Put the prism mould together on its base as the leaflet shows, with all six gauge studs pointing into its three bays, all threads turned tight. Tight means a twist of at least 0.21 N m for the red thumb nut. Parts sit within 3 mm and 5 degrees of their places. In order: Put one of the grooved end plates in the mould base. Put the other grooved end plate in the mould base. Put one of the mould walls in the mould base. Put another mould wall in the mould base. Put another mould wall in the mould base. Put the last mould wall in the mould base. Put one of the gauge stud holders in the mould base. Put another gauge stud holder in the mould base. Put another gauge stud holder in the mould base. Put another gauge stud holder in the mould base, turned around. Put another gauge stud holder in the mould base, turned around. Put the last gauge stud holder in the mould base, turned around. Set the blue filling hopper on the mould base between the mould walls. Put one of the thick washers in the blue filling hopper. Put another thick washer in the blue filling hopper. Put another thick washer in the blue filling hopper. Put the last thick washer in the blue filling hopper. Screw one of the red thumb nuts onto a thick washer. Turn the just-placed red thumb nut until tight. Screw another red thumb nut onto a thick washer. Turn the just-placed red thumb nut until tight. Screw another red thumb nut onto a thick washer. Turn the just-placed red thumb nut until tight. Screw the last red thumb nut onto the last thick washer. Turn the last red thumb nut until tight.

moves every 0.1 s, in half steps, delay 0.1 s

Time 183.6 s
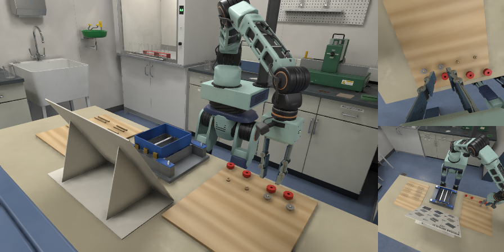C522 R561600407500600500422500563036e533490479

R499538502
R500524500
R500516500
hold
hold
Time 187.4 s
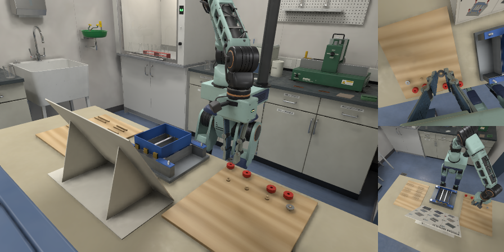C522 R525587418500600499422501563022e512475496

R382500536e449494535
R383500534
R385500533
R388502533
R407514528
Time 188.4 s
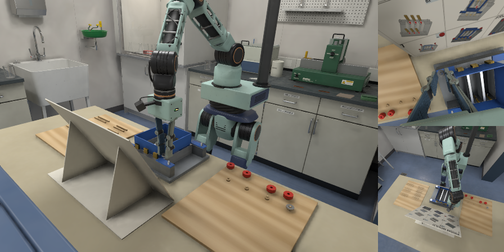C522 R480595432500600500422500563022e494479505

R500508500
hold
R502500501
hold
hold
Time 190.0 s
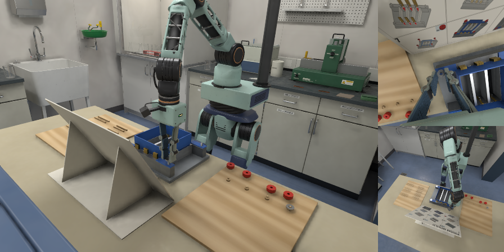C522 R483599434500600500422500563022e494479505

R500510500
R500512500
R500512500
R500512500497500500500
R500508500
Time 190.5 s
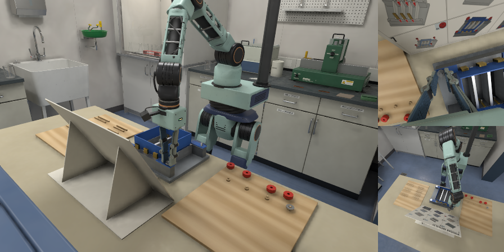C522 R483603433500600499422500563022e493480504

R499506502500500500500
hold
R500500500
hold
hold
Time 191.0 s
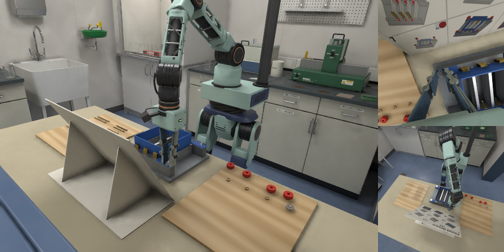C522 R482603434499600499422500563022e493480504

hold
hold
hold
R500500500500500500514
hold
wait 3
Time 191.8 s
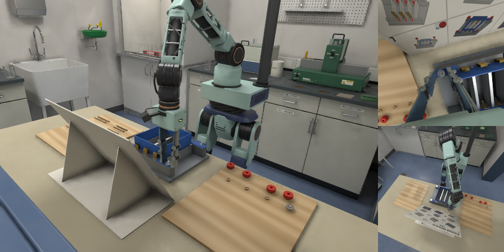C522 R482603434499600499422500563036e493480504

hold
R500478500
R503454497
R521430491
R544422482
R580448468
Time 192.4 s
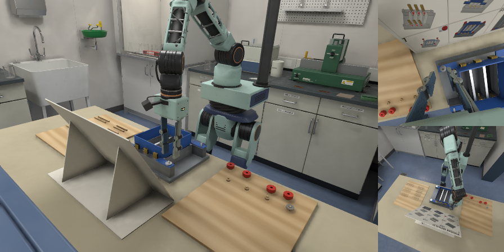C522 R489587431499600498422501563036e498473507

R607484458
R621500451e546508458
R621500451
R620500453
R625500449
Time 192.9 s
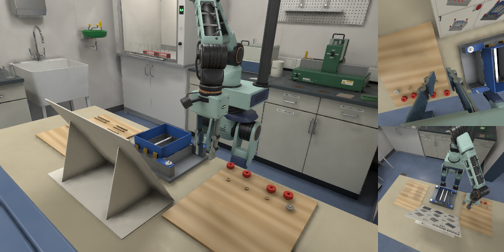C522 R519587419499600499422500563036e512475496

R624502451
R620502453
R620500453e556536456
R623500452
R620504453
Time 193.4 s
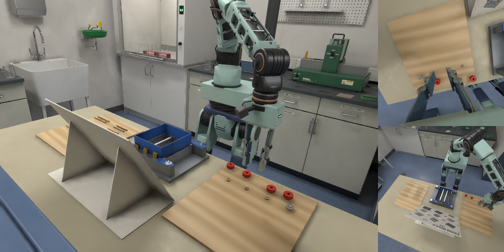C522 R553587405499600500422500563036e529484483

R616512454
R589536463
R561560476
R529570488498500499500
R510568495
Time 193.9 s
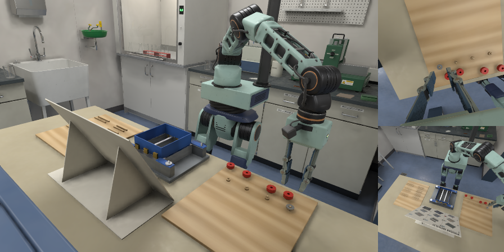C522 R574598397499600500422500563036e544499474

R500554497
R498538499
R499526502
R499514502
R498506499
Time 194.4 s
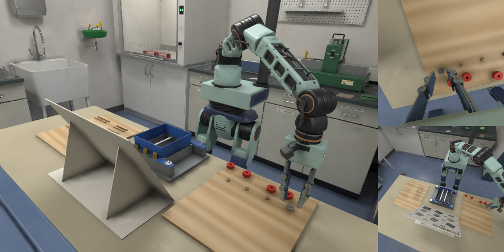C522 R575608397500600499422500563036e545504472

hold
R500500500
hold
hold
R500510500
R502518501
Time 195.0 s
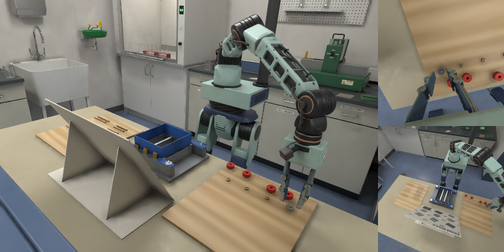C522 R574609397500600499422500563036e545505472

R502520501
R502516501
R500510500
R501506498
hold
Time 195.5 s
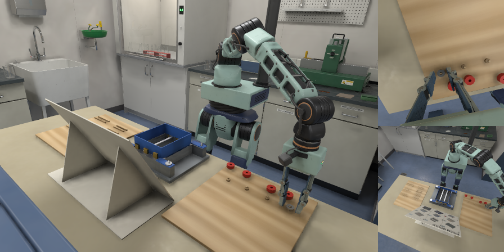C522 R575613397500600499422500563036e545507471

hold
hold
R500500500500500500464
hold
hold
hold
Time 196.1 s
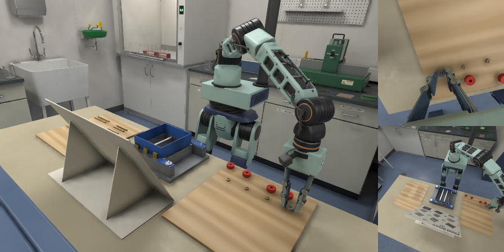C522 R575613397500600499422500563023e545507471

hold
hold
R500488500
R500468500
R499446502e492474506
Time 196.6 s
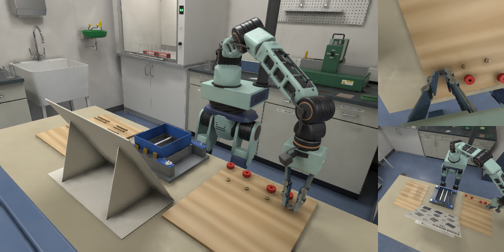C522 R575610397500600499422501563022e545505472

R499434502e491468511
R492428506e488460514
R486424517
R467432535
R442448561
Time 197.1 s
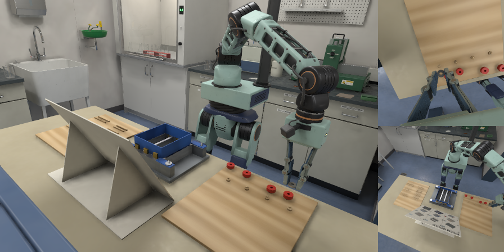C522 R571591401500600498422501563022e540490478

R424470582
R415488593
R408498598
R409500596e445442567
R408500598e449448569
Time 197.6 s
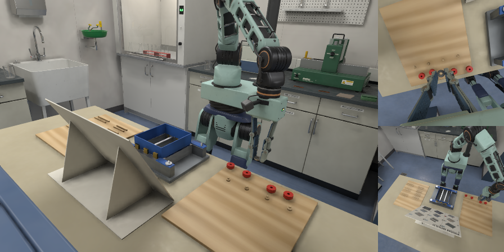C522 R548587426500600498422501563022e524469496

R408500598e457452571
R411500598e466458571
R410500599
R408500598
R409500596
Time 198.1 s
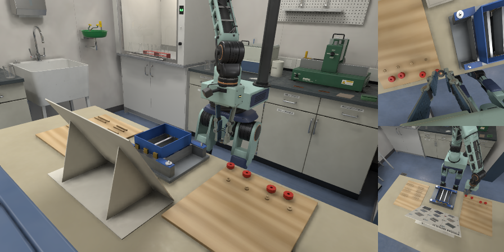C522 R523587453500600498422501563022e515457517

R423510584
R441528563
R465540538
R484540515
R497532503
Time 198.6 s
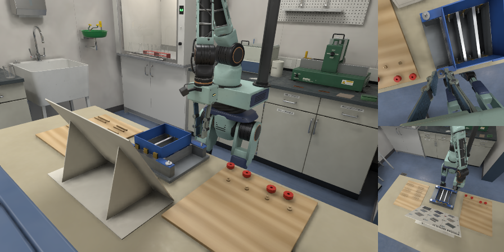C522 R509594468500600499422501563022e510456523

R500520500
R500510500
hold
R500500500
hold
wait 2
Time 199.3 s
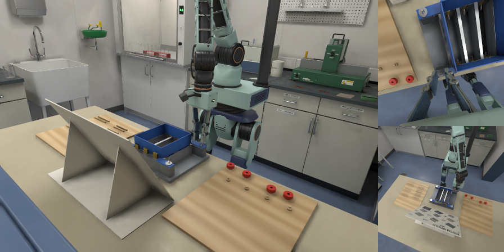C522 R509597468500600499422500563022e510457521

R502500501
R503500503
R506502505
R509502505
R509502505
R506504505
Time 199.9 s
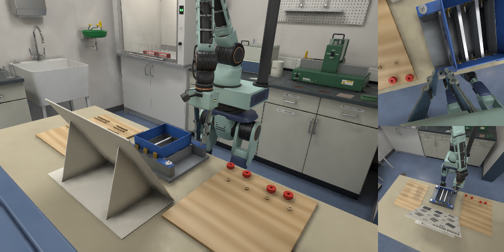C522 R511598469500600499422500563022e511457521

R505508504
R503510503
R503510500
R500512500
R500512500
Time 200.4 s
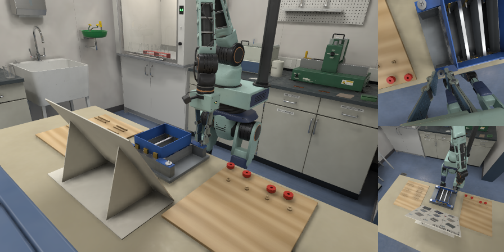C522 R512600469500600499422500563022e510458519

R500512500
R500510500
R500508500e491508495
R500506500
R500506500
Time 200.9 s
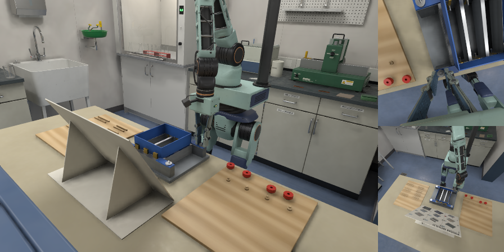C522 R512603469500600499422500563022e509459517

hold
R500500500
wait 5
R500500500500500500514
hold
hold
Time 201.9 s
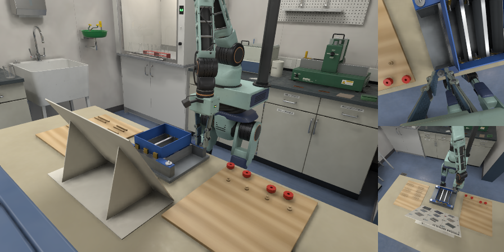C522 R512603469500600499422500563030e509459517

hold
hold
hold
R500482500500500500506
R501458498500498500500
R507432495500488500500
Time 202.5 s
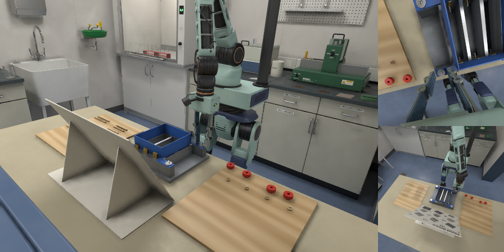C522 R512599469500600499422500563042e510457520

R515422489500474500500
R525444480500454500500
R535474472501436498500
R539494470503430500500
R540500469500430500500
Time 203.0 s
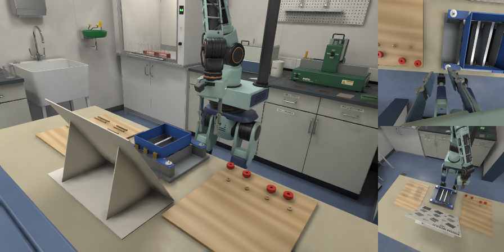C522 R520586463499600500401499514042e512454525

R542500470500430500500e480518477
R540500471500428500500e477520478
R539502473500430500500
R542502470500430500500
R542510470500430500500
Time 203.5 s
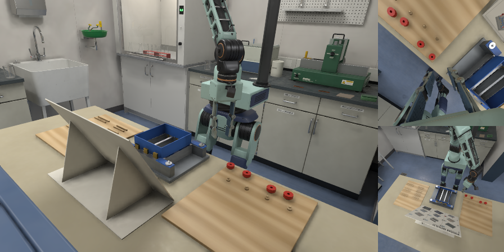C522 R530587455499600500411499455042e508460518

R538520472500432500500
R532538475498442499500
R525554480498454499500
R518562489500472500500
R507560495500490500500e492536464
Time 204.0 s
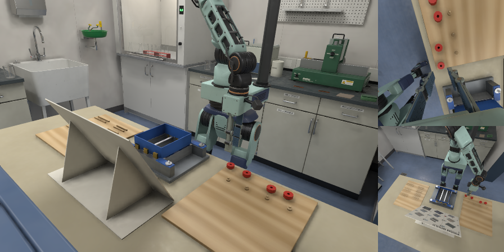C522 R538598449500600500443500418042e504470505

R500546500
R499534502
R502522501
R502512501
R498506499
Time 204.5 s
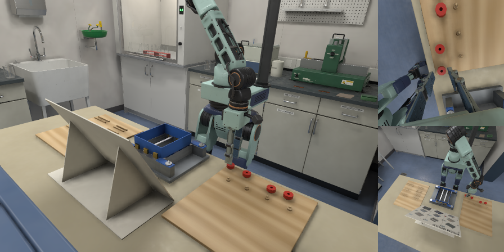C522 R539607449500600500443500418042e504475500

hold
hold
hold
hold
R498512499
R498524499
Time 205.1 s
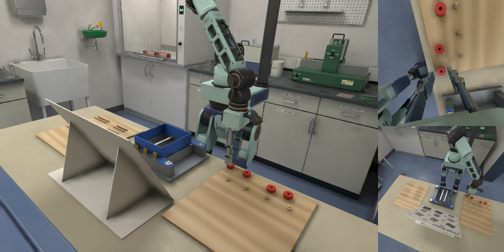C522 R538608449500600500443500418042e504476500

R498526499
R500520500
R500514500
R500508500
hold
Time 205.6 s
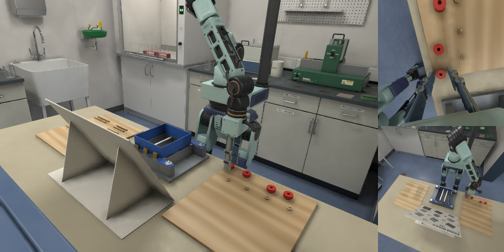C522 R538613449500600500443500418042e504478497

hold
hold
R500502500500500500460
R500502500500500500460
R500500500500500500460
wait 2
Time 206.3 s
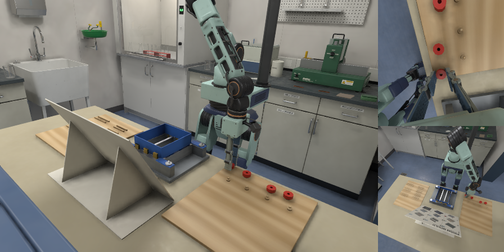C522 R538613449500600500443500418029e504478497

hold
R500488500
R500468500
R500448500
R500434500
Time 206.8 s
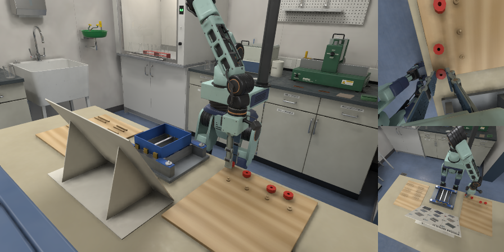C522 R538607449500600499443499418029e504475501

R496430499500496500500
R490426497500492500500e488470542
R474430493501478498500
R449436485501454498500
R428454480500436500500
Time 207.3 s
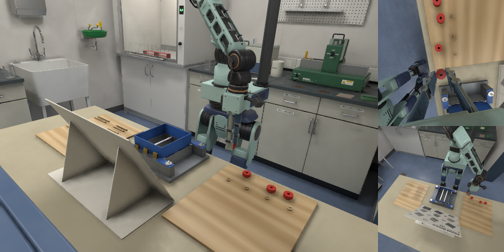C522 R534589448500600499455499411029e499468512

R416478478502428501500
R412496477502424501500
R413502475500424500500e440546514
R415500477499424502500e443546514
R413500478499426502500
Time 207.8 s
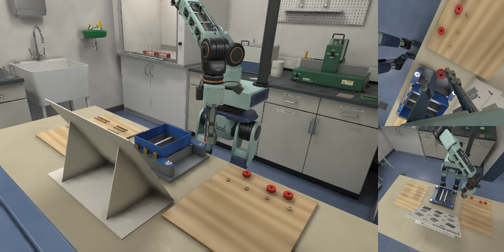C522 R511585442500600500523500403029e483478517

R416502478499426502500
R416502478499424502500
R425510480500434503500
R439528485500446503500
R461538490499464502500
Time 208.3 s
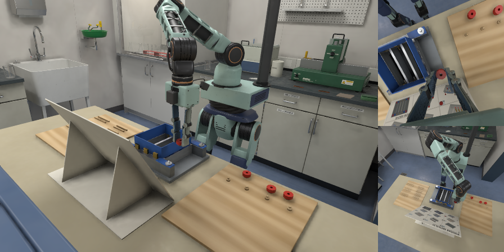C522 R489586437500600500578500437029e474490518

R483538496499484502500e485530495
R496530499499496502500
R501522498
R500510500
hold
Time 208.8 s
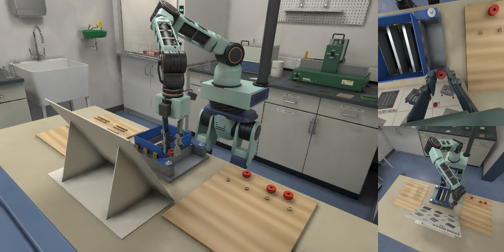C522 R485594436499600499585500447029e471495517

hold
R500500500
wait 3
R497502497
R494504495
R492506493
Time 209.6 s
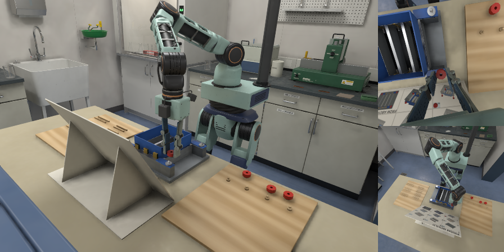C522 R484595435499600499585500447029e471495517

R494506495
R494506495
R494506495
R495508496
R497510497
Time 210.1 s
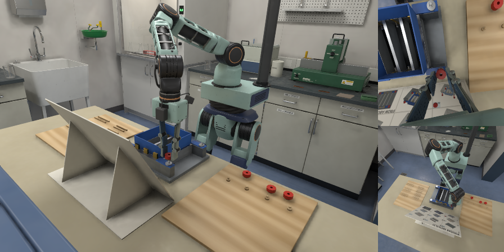C522 R483597434499600499585500447029e471497516

R497512500
R499510502
R500508500
R500506500
R500504500
